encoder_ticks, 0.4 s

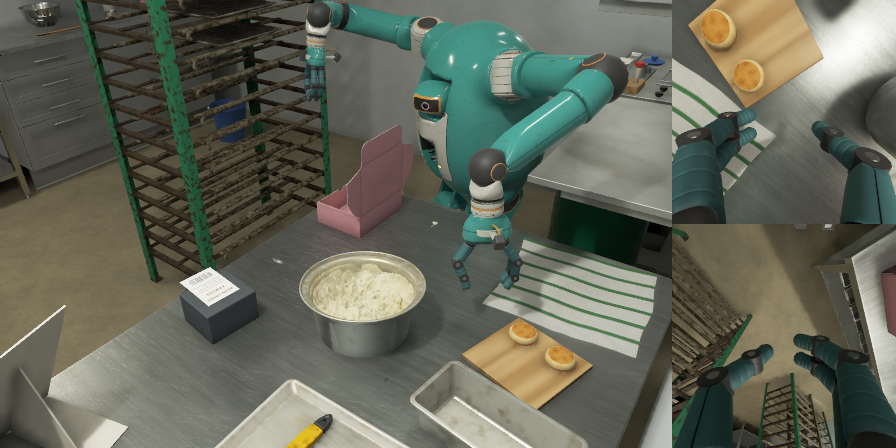R joints 86 73 -55 117 94 -96 -30, 429 -222 239, 17 1 -98, -8 100 0, 22, tips 0 -20 145, 12 18 146, -12 18 146. L joints 103 109 -120 91 -82 66 -20, 329 645 109, 0 17 -99, 95 -30 -5, 61, tips 0 40 146, 12 -39 146, -12 -39 146. Torso joints 482. Base. Camera 860 1380 790, -25 -81 -53, -95 32 -4
3025,2875,1427,3378,3122,961,1701,22,0,-20,145,12,18,146,-12,18,146,3224,3294,687,3081,1111,2798,1818,61,0,40,146,12,-39,146,-12,-39,146,482,0,0,2048

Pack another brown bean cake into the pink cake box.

3025,2875,1427,3378,3122,961,1701,22,0,-20,145,12,19,146,-12,19,146,3135,3298,646,2948,1232,2696,1576,62,0,41,146,12,-39,146,-12,-39,146,482,0,0,2048
